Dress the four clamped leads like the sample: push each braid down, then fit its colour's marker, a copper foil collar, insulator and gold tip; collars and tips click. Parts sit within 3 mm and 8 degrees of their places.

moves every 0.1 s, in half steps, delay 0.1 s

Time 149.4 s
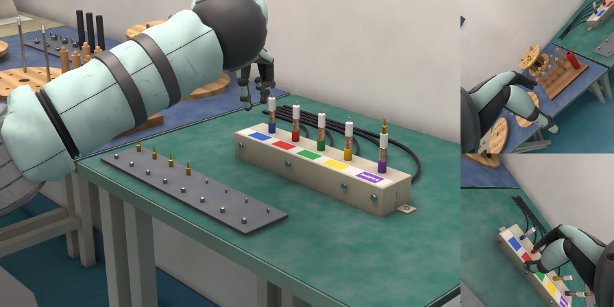C523 R507604560500600500564500577015t513520605i513558606m505536562e497551467 L371565608500600500425500434081t513510603i518411604m503410605e304571574

R404510540500488500500t500503499i500494499
R405514538500490500500t500507498i501492498m500500498
R407516538502490500500t500502500i500500499m500501500
R409522539502488500500i500503500
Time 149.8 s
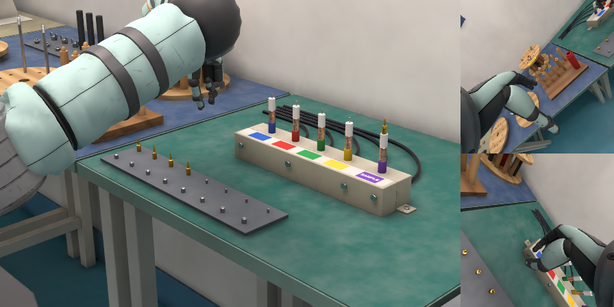C523 R485607570501600499557500582007t513524604i513552605m505536562e489551478 L371565608500600500425500434081t513510603i518411604m503410605e304571574

R409528537500488502500t500498501m500500501
R416536534500490502500
R422546531502494500500
R438546524502496500500
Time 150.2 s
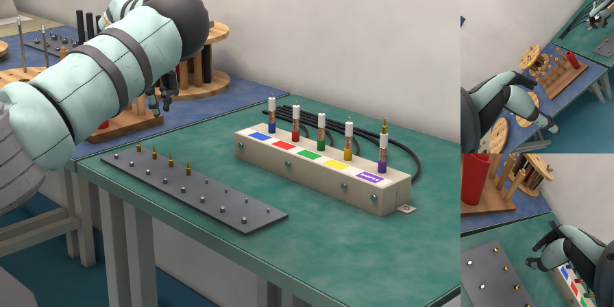C523 R465614579500600499550501587009t513524605i513554605m505537562e479555489 L371565608500600500425500434081t513510603i518411604m503410605e304571574

R460540515
R481526504
R494508499
hold
